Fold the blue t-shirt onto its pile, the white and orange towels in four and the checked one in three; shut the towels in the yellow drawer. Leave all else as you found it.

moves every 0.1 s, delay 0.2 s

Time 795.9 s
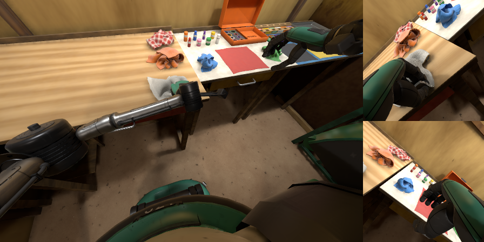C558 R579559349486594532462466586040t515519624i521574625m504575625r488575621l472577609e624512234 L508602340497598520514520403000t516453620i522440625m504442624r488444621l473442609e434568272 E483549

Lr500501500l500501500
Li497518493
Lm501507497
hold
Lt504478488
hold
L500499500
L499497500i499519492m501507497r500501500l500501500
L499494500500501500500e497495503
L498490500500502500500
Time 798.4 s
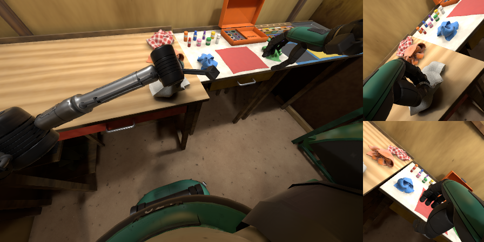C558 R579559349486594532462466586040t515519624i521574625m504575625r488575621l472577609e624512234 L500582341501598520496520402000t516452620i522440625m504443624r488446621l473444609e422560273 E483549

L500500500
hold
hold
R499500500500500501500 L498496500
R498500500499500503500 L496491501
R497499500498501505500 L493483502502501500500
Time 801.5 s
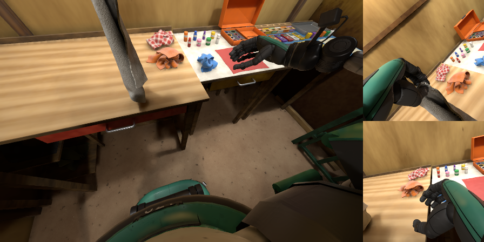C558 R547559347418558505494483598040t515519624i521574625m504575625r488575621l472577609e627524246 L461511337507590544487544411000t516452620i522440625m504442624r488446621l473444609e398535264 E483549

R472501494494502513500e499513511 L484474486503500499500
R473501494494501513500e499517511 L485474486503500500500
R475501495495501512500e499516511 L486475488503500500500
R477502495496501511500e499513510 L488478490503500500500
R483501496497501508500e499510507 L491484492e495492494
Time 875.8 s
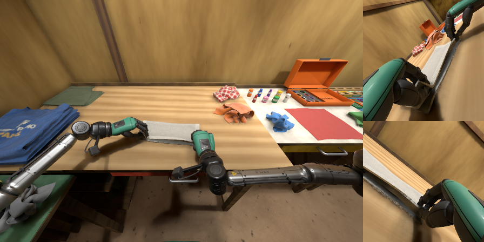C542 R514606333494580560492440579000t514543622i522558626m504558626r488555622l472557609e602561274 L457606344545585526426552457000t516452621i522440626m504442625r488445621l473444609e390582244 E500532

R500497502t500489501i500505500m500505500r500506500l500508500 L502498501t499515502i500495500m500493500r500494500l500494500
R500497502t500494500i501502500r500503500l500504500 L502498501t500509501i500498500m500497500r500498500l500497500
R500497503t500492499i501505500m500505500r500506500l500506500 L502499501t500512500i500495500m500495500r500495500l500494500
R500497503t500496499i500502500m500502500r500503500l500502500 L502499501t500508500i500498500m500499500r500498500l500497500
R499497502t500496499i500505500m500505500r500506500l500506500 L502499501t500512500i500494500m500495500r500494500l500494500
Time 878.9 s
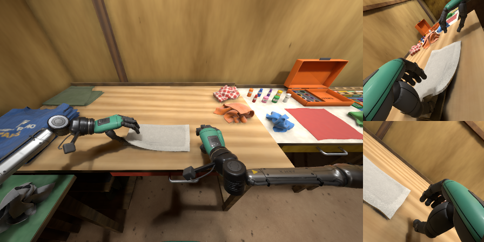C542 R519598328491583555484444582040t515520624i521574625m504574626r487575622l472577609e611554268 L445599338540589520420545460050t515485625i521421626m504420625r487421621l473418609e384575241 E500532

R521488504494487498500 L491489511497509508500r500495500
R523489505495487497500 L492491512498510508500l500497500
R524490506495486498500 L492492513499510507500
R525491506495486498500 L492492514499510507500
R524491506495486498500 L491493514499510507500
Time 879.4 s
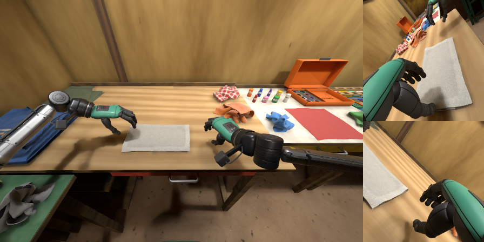C542 R530592330483590541463456582040t515520624i521574625m504574626r487575622l472577609e622543253 L440593343528596508408529473059t515490625i521416626m504416625r487416621l473415609e388571256 E500532

R522492506496487498500 L492493513499510506500
R519493505496489498500 L493494511498508505500
R514494503497492499500 L495496508499506505500
R508496502498495499500e502494497 L497497505500504503500
R504498500499497499500
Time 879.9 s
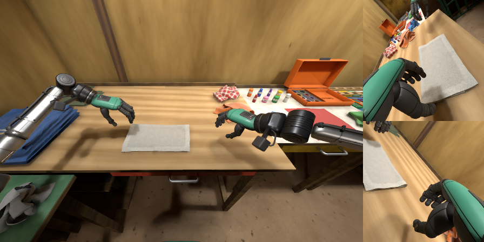C542 R542588333479593529443464574040t515520624i521574625m504574626r487575622l472577609e626537243 L435590350518598502402518490059t515490625i521416626m504416625r487415621l473413609e395566270 E500532

hold
hold
hold
R497501499499499500500t500497501i500503500m500503500r500503500l500502500 L501500498500500501500t500498500i500502500m500503500r500502500l500502500
R493501499499497499500t500492501i500507500m500508500r500508500l501505500 L502501496t500495500m500501500
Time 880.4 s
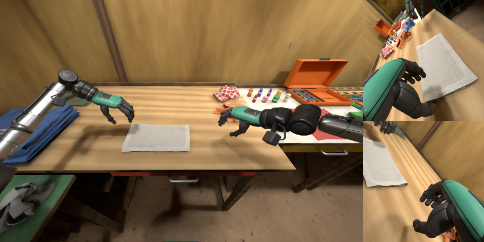C542 R544587334478594526439466571040t515520624i521574625m504574626r487575622l472577609e626536242 L434589351515599501401515493059t515490625i521416626m504416625r487415621l473413609e397564272 E500532

R487502498499493498500t500493500i500507500r500507500 L503502493t500498500m500502500
R482502497498490497500l500505500 L504502491500501501500t500495500i500502500
R478503496498489497500 L505503489t500501500i500501500
R476503496498488497500 L506504488500501501500
R475503495497487496500l500501500 L507504487499501502500
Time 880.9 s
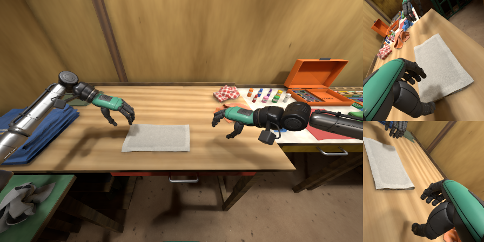C542 R538588333478595521430470565054t515512624i521581625m504582626r487582622l473583609e625535247 L436590348513599501401513494053t515486625i521418626m504418625r487417621l473415609e396565270 E500532

R475503495497487496500e488493524 L507503487
R475503496498488496500 L506504486500502501500
R476503496498488496500 L506504486500502501500
R476504495497487496500 L507504487500501502500e493499492
R476505496497487496500 L507504488500501502500
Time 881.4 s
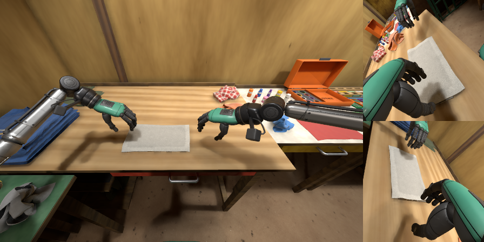C542 R525590330482598512415478548055t515512624i521582625m504582626r487582622l472584609e619532259 L439593341511599501401511496055t515488625i521419626m504418625r487417621l473415609e392567265 E500532

R476507497498488496500 L506506488
R477508497498488496500 L506507488499501501500
R477510497498488495500 L506508488499501502500
R478512498499488495500e478500522 L506509489500501503500
R479513498499488495500 L505510489500501503500
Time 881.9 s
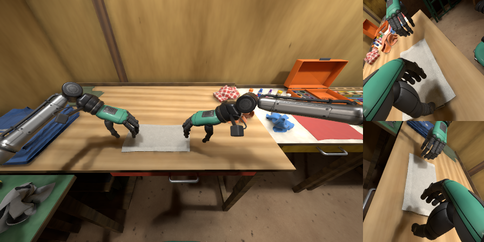C542 R512594328488599504405487527055t515512624i521582625m504582626r487582622l472584609e610533272 L442596334507600500400507498055t515488625i521419626m504418625r487417621l473415609e390568261 E500532

R479513498499488494500 L505511490500501503500
R481513498499488495500 L505510490500501503500
R483511499500490496500 L505509491500501503500
R488509499500493497500 L504506494
R492505499500496498500 L502504496
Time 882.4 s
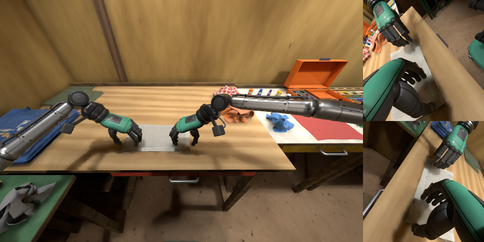C542 R502601327497600500400497506055t515512624i521582625m504582626r487582622l472584609e598535283 L445602329501600500400501500055t515488625i521419626m504418625r487417621l473415609e388569258 E500532

R496502499500498499500
L500500499
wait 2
R501501500 L500501500
R500503500 L500502500
R500505500 L500504500
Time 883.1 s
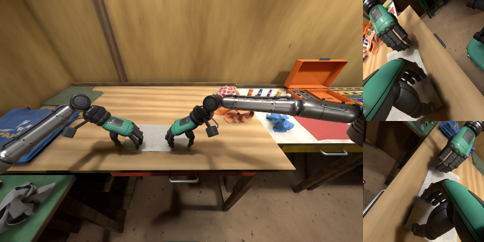C541 R499603326500600500400500500055t515512624i521582625m504582626r487582622l472584609e593536286 L446603328501600500400501500055t515488625i521419626m504418625r487417621l473415609e387569257 E500532

R500506499 L500506500
R500507499 L500507499
R500507499 L500508499
R500507499 L500508500
R500507499 L500507500
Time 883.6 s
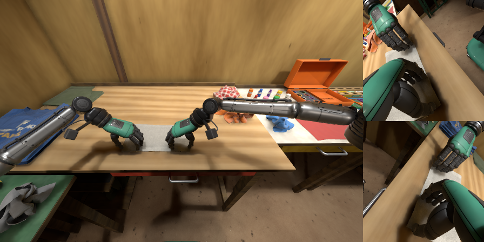C541 R499606326500600500400500500055t515512624i521582625m504582626r487582622l472584609e592537286 L446606328501600500400501500055t515488625i521419626m504418625r487417621l473415609e388570256 E500532

R500506500 L499506499
Re499498501 L499506499i500499500
R501504500 L499506500499500501500
Rm501501500
hold
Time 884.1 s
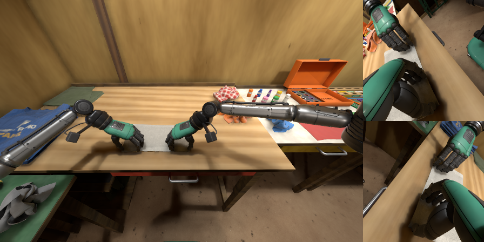C541 R499608327499600500400499500055t515512624i521582625m503582625r487582622l472584609e592538287 L446608328501600501400501500054t515488625i521419626m504418625r487417621l473415609e388570256 E500532

Rt501500500
R500503500t501502500i500498500m501498501r500498500l500498500 Lt500498500i500501500m500502501r500502500l500502500
R499503500t501505500i500497500m500499501r500494500l500494500 L500506500t500494500i500503500m500501501r500506500l500506500
R498503500t501512499i500494499m500497500 L501506500t501487499i500507500m500503500
Rt501522497i500489499m500495500r500495500l500495500 L502506500t502476496i500512498m500506499r500505500l500504500
R498503500t502528494i499485498m500492499r500496500l500497500 Lt503468492i499517497m500509499r500504500l500504500
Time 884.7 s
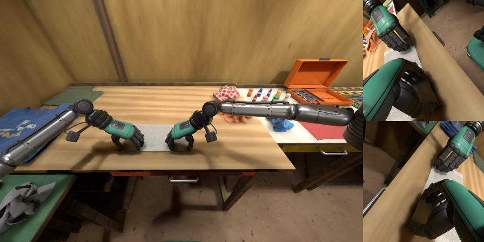C541 R498608327499600501400499500051t515514624i521580625m504580625r487579622l472581609e592538287 L446608328501600500400501500052t515487625i521420625m504419625r487420621l473419609e388570256 E500532

R498503500t501521495i500487498m500492499r500495500l500496500 L501505500t502477493i499515497m500510499r500506500l500506500
R499503500t500508498i500492499m500492500r500493500l500493500 L501505500t500492498i500509499r500508500l500507500
R499503500t499497502i500497500r500492500l500492500 L501504500t499505503i500503501m500507501r500509500l500508500
R499503500t499493503i500499501 L501504500t499508504i500500501m500505501
R499503500t499492503i500502501r500497500l500498500 Lt499509503i500498501m500503501r500504500l500502500
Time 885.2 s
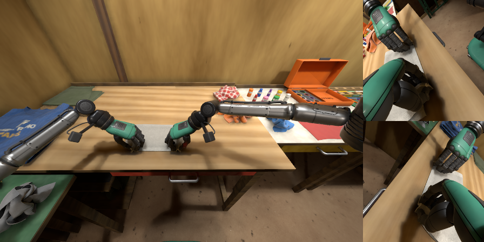C542 R497608326499600500400499500014t517541619i521565624m504574624r487572622l472573609e591538287 L447608328501600500400501500011t517458619i521436623m504428624r487428622l473428609e388571256 E500532

R499503500t499490502i500504501r500501500l500502500 L500505500t499511503i500495501m500501501r500501500l500498500
R499503500t499489502i500505501m500498501r500503500l500503500 L500505500t499512503i501494501m500500501r500499500l500496500
R499503500t500493502i500502501r500501500l500501500 L501505500t499508502i501496501m500500501r500501500l500499500
R498503500t500499501m501502501r500498500l500497500 L501505500m500501501
R498503500t501507499i500498500m501501500 L502505500t500502501i500500501r500502500l500503500
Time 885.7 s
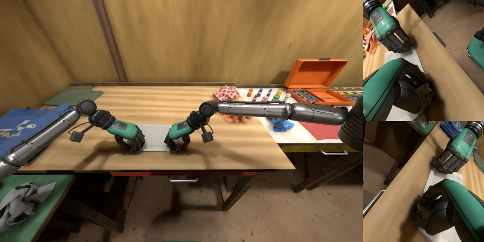C541 R496608326499600500400499500026t515528623i521567625m503571624r487569622l472571609e590538288 L448608328501600500400501500024t515471623i521433624m504431624r487431622l473429609e389571257 E500532

R498503500t502517496i500493499m501498500r500497500l500496500 Lt500498500i500499500m500499501r500503500l500504500
R498503500t502524492i500489497m500496499 L502505500t501488497i500504499m500501500r500503500l500504500
R498503500t503525490i500486496m500494499r500498500l500498500 L502505500t502476492i499510497m500504499r500503500l500503500
R498502501t502520491i500488496m500493499r500497500l500497500 L503505499t504469488i499514496m500506499
R498502500 L502504499t503476489i499513496m500506499l500502500
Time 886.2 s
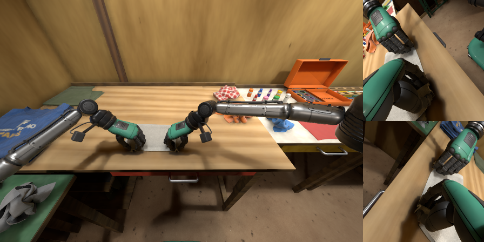C541 R495608326499600500400499500006t516543620i521561624m504567623r488565621l472567609e589538288 L449608328501600500400501500017t515467623i521436624m504434624r487435622l473433609e389571257 E500532

R498502500t502518492i499487496m500494499r500498500l500497500 L502504500i500512496r500501500l500502500
R498502500t502519491i499486495m500494499r500498500l500498500 L502504500t502482491i500513496m500506499r500502500l500503500
R498502500i499485495m500494499r500498500l500497500 L502504500t502481491i500514496m500506499
R498502500t502521489i499484494r500498501 L503504500m500507499r500501501l500502500
R498502500i499483494m500494498l500498500 Lt502480490i499515495m500507498r500501501l500502500
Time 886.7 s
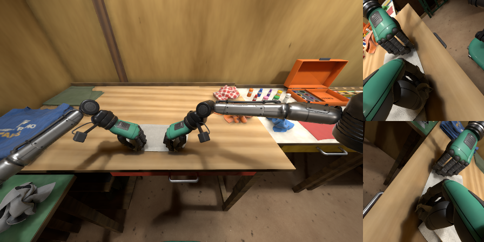C541 R494608326499600500400499500002t517545620i521561624m504562623r488560621l472563609e588538289 L451608328501600500400501500003t517456620i521439624m504437623r488439621l473436609e389572258 E500532

R498502501r500499500 L503504500t502479490i499515495m500507498r500502501l500503500
R498502501t502522489i499483494l500499500
R498503500m501494498r500499500l500499500 L502504500i500516494
Ri499482493 Lt502478489m501507498l500501500
Rt502523488l500499500
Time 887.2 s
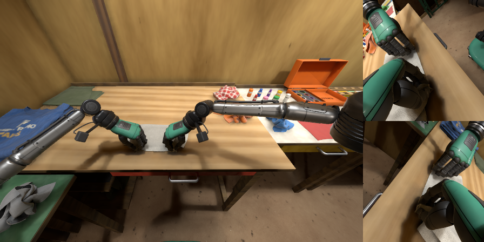C541 R493608326500600500400500500001t517545621i521560625m504561623r488558621l472560609e587538289 L452608328501600500400501500002t518456621i520440624m504439624r488443622l473440609e390572258 E500532

Rm500493498
Rl500499500 Lt501477489m500507498r499500500l500501500
Li498517494
hold
Lt501477488m500508497r500501500l500501500
L501505500i499519493
hold
Lt502476487m501508497
Ll500501500
hold
Lm501508497
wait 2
R500501501 L500503501
R500498502 L500501502r500501500
R499495503r500499500l500499500 L500497503
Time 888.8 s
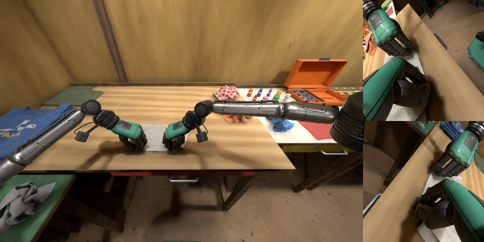C541 R492608326499600500400499500001t517545621i522560625m504561624r488557621l472559609e587538289 L452608328501600500400501500001t517456621i520440625m503440624r487444621l473443609e390572258 E500532

R499491505 L501492505m501509497
R499487506t502523488i497481493 L501488506
R500486506 L501486506
R500486506e497492501 L500486507t502475487
R499486507t503524487m501492497 L500487508l500501500
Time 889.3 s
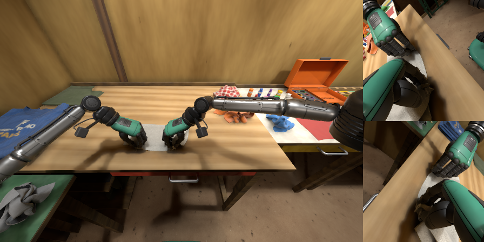C542 R492605328500600500400500500001t517545621i522560625m504561624r488556621l472558609e587537289 L452605329500600500400500500001t517456621i520439625m503441624r487445621l473443609e391571260 E500532

R500487509i500480492r500499500l500499500 L500487509i500520493
R500488509 L500488509i500520492
R500488509t503525487 L501487510m501509496
R500488509 L500488509t502474486i500520492r500501500
R500488510 L500489510
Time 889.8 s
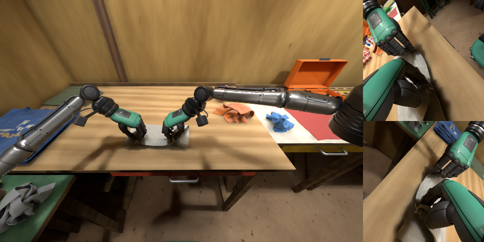C542 R492598332500600500400500500001t516545621i520560625m504561624r488555621l472557609e585534290 L452598334500600500400500500001t517456622i520439626m503441625r487445621l473444609e393570265 E500532

R500488510 L500489510
R500489510 L500489511
R500489511 L500489512
R500490512 L500490512
R500491511 L500491512
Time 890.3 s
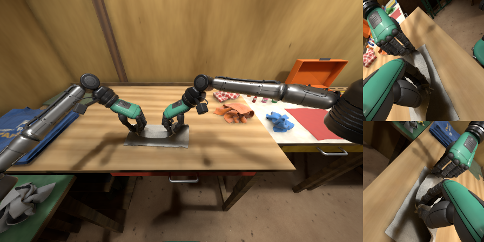C542 R492592337500600500400500500000t516545622i520560626m504561624r488555621l472557609e583533291 L452592339500600499400500500001t517456622i519439626m503441625r487446621l473444609e397567270 E500532

R500491511 L500491512
R500491512e491494503 L500491512
R500491512e491495503 L500491513
R500491512 L500491513501500501500
R500492511 L500492512
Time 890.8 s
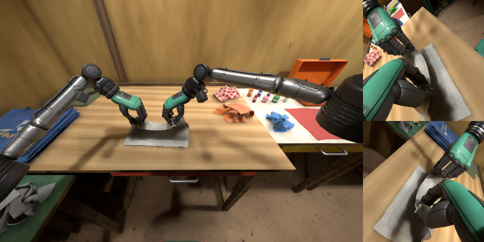C542 R492587344500600500400500500000t516545622i520560626m504561624r488555621l472557609e579532292 L452587346500600499400500500001t517456622i519439626m503441625r487446621l473444609e401565276 E500532

R500493510 L500493510
R501495508 L500495507
R500497504 L500497505
R500498502 L500498502
hold
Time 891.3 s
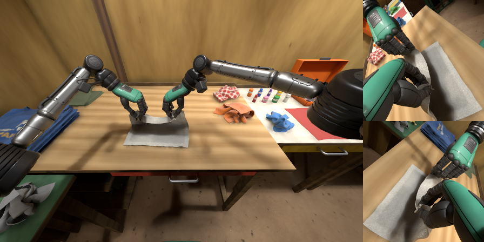C542 R492583350500600500400500500000t516545622i520560626m504561624r488555621l472557609e575531293 L452583352500600500400500500001t517456622i519439626m503441625r487446621l473444609e405561280 E500532

hold
hold
hold
R500501498 L500501499
R500502496 L499502497
R499504494500501500500 L499504494500501500500
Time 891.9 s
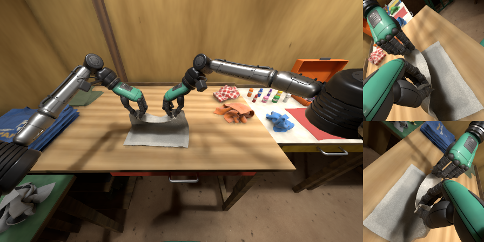C542 R492582350500600500400500500000t516545622i520560626m504561624r488555621l472557609e575531293 L452582352500600500400500500001t517456622i519439626m503441625r487446621l473444609e406561281 E500532

R499506492500502500500 L499505492500502499500
R499507490500502500500 L498506491500502499500
R499508490500503500500 L498508490500502500500e492502493
R499508489500503500500 L498508489500503500500
R499508489500502500500 L498509490500503500500
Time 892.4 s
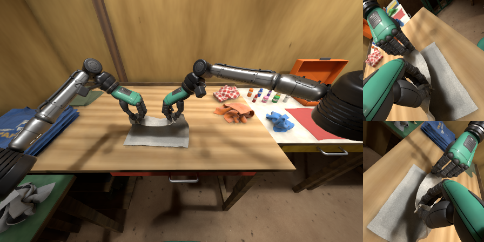C542 R492585346500600500400500503000t516545622i520560626m504561624r488555621l472557609e577532293 L452585349500600500400500503001t517456622i519439626m503441625r487446621l473444609e404563278 E500532

R499509490500502500500 L499509490
R499510491500502500500 L499509491499502500500
R499510491e505499498 L499510491
R500510491e505500498 L499510492
R500510492e503501499 L499511492
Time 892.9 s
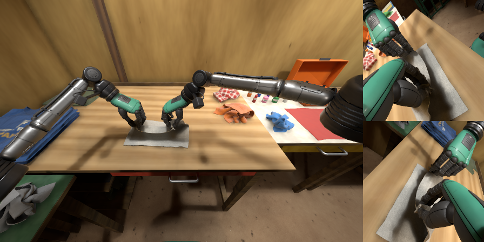C542 R491590341500600500400500507001t516545622i520560626m504561624r488555621l472557609e581532291 L451590344500600500400500507000t517456622i519439626m503441625r487446621l473444609e400565275 E500532

R500511493 L500511492
R500512493 L500512492
R500512493 L500511493
R500512493 L500511494
R500512494 L500512494
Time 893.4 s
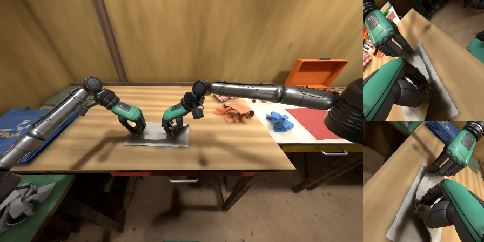C542 R491596337500600500400500507001t516545622i520560626m504561624r488555621l472557609e583533291 L451597339500600499400500507000t517456622i519439626m503441625r487446621l473444609e398568271 E500532

R500512494 L500513494
R500512494 L500512494
R500511495 L500511495
R500510496 L500509496
R500507497 L500507497
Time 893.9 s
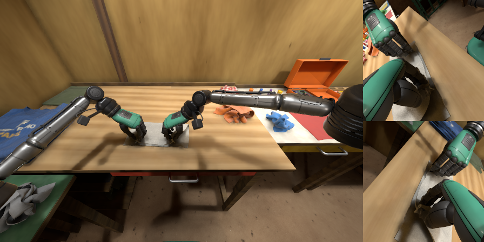C542 R491603334500600500400500507001t516545622i520560626m504561624r488555621l472557609e584536290 L451603336500600499400500507000t517456622i519439626m503441625r487446621l473444609e396570267 E500532

R500505498 L500504498
L500502499
L500501499
hold
hold
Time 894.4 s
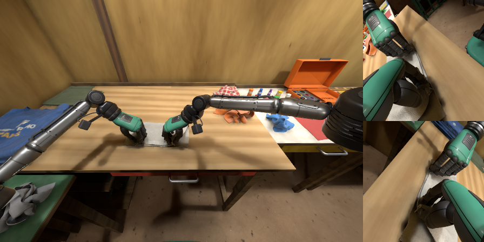C542 R491606333500600500400500507001t516545622i520560626m504561624r488555621l472557609e584537290 L450606336500600499400500507000t517456622i519439626m503441624r487446621l473444609e395571266 E500532

R500500499 L500500499
R500501498 L500501498
R500502498 L500501498
R500503498e500497500 L500502498
R500502498 L500502498
R500501498
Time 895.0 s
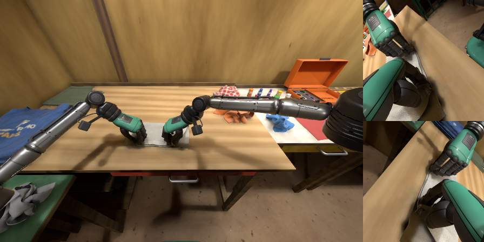C542 R491607332500600500400500507001t516545622i520560626m504561624r488555621l472557609e584537290 L450606335500600500400500507000t517456622i519439626m503441624r487446621l473444609e395572265 E500532

L500501499
hold
hold
Rt503522489i500481493 Lt502477488i501519493m501508497
Rt502518491i500484494m500494498 Lt501482492i501516494m501506498
R501501500t502516493i500485495 L499500500t500485493i500514495
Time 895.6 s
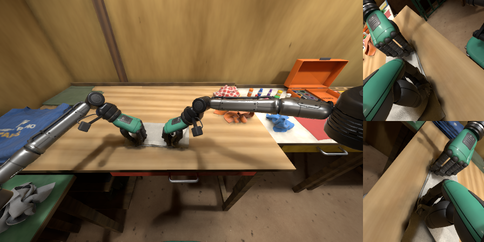C542 R491607332500600500400500507001t516545622i520560626m504561624r488555621l472557609e584537290 L451607334500600499400500507000t517456622i519439626m503441624r487446621l473444609e395572265 E500532

R502501500t501510496i500488496m500495499r500501500l500501500 L498500500t498490496i499511496m501504499r500499500l500499500
R503500499t500498500i500495498m500498499r500504500l500504500 L497501500t497502500i500505498m500501500r500495500l500495500
R503500499t499489502i500501499m500501500r500507500l500507500 L497501500t497511502i500500499m500498500r500492500l500493500
R503501500t499488502m500500501r500505500l500505500 L497501500t497511502r500494500
R503501500t499485502i500504500m500504501r500506500l500506500 L497501500t497513501i500495500m500494500r500493500l500493500
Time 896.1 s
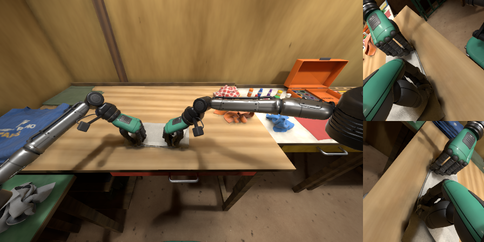C542 R492607332500600500400500507003t516542622i521560626m504561625r488557621l472559609e585537290 L450607334500600499400500507004t518459623i521440625m504441625r487443621l473441609e394572264 E500532

R503500500t499492501 L497500501t497510501i500496500m500495501r500497500l500496500
R503500500t500494500i500506500m500506499r500505500l500505500 L497500501t498512501i500495501m500492501r500495500l500495500
R503500500t500499500m500504500 L497500500t499506500
R503500500t500496500i500508500m501507500r500505500l500505500 L497500500t501503500i500495500m500491501r500495500l500495500
R502500500t500497500 L497500500t501499500i500497500l500497500
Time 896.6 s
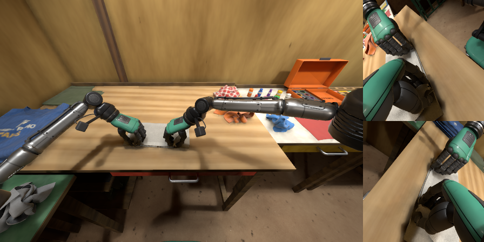C542 R493607331500600500400500507023t515528624i521566625m504566625r488565621l472567609e586537290 L448607335500600499400500507025t514475625i521435625m504435625r487435621l473433609e394571264 E500532

R502500500t500495500i501508500m501508500r500505500l500505500 Lt501501500i500494500m501490501r500495500l500495500
R502500500m500506500 L498501500i500496500
R502500500t500495500i500507500m500508500r500505500l500505500 L497501500t500504500i500495500m500491501r501495500l500495500
R503500499t500496500i500506500m499506500r500504500l500504500 L497500500t500503500r501497500l500497500
R503500499t500495500i500506500m499507500r500505500l500505500 L498500500t500505500i500495499m500492500r500495500l500495500
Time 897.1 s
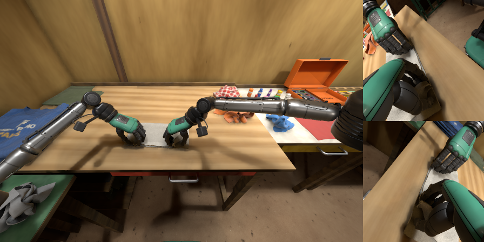C542 R494607331500600500400500507037t515523624i522575625m505575625r488572621l472573609e587537289 L447607335500600500400500507035t515477624i521428626m505426625r487429621l473427609e394571264 E500532

R503500500t500495500i500505500m499506500r500504500l500504500 L498501500r500497500l500497500
R502500500t500495500i500505500m500506500r500504500l500504500 L498501501t500506500i500494499m500492500r500495500l500495500
R502501500t500495500i500505500m500505500r500504500l500504500 L498500500t500504500i500497500
R502501500t500496500i500505500m500504500r500504500l500504500 L498500500t500505500i500496501m500493501r500495500l500495500
R503500500t500495500i500505500m500505500r500505500l501504500 L497501500t500504500i500498501l500496500
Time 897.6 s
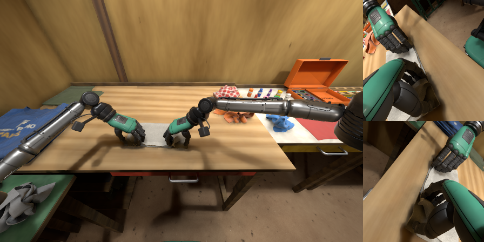C542 R496607331500600500400500507052t515516624i521583625m504583625r488578621l472580609e588537289 L446607335500600499400500507049t515483624i521420625m504418625r488422621l473420609e393571263 E500532

R503500500r500504500l501503500 L497501500t500505500i500497500m500493500r500495500l500496500
R502500500m500503501r500503500l500503500 L498500500l500497500
R501500500i499500500m500501501 Li500499500m499496500
Rm500500501 Lm499498501
Ri499498500m500499500 L500501500m499500501
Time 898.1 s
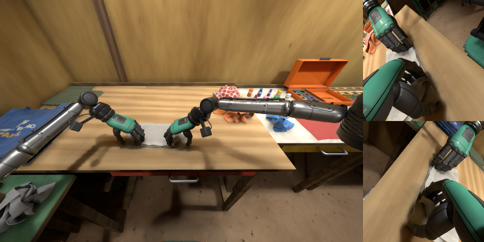C542 R497607331500600500400500507062t514510624i521588625m504588625r488584621l472586609e589537288 L444607335500600499400500507061t514490624i521415625m504411625r488416621l473414609e393571263 E500532

Rm500498500 Li500501500m500501501
Ri500497500m500497500 Lm500502501
Li500501500
Ri501497500m500497500 Li500501500m500503500
Lm500503500
Ri500498501 Lm500504500
Ri500498501m500498500
Lm500504500
R501501500
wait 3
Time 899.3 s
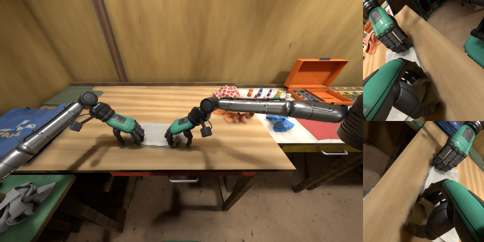C542 R497607331500600500400500507058t514510624i521583626m504583625r488584621l472587609e590537288 L444607335501600500400501507059t514490624i521416625m504416625r488416621l473414609e393571263 E500532

R500500500t501502500r500496500l500495500 L500500500t501498500i500501500r500505500l500505500
R499498500t501507500i500497500m500498500r500494500l500494500 L500498500t501491500i500505500m500503500r500506500l500506500
R499496501t500502500i500499499r500498500l500499500 L500496501t501498500i500501500m500501500r500504500l500503500
R498494501t500505500i500498499r500496500l500497500 L501494501t500490499i500506499m500504499r500504500l500503500
R497493501t500498500m500499500r500502500l500502500 L502493501t500502500i500499500m500501500r500498500l500498500
R497492501t500502500i500497500m500497500r500497500l500498500 L503492500t500499500i500502500m500503500r500502500l500502500
R497492501t500507500i500492500m500492500r500495500l500494500 L503493500t500497500i500506500m500507500r500505500l500504500
